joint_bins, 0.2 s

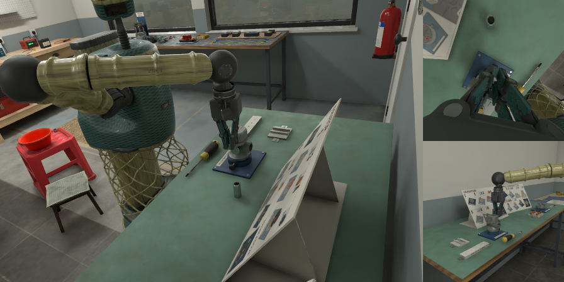R joints 139 51 47 105 -63 -81 121, 698 -321 123, 0 1 -100, -98 -18 0, 8. Torso joints 466. Camera 1047 -978 574, -46 73 -51, 88 46 -13

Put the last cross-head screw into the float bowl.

130 128 126 129 129 129 139 15 128
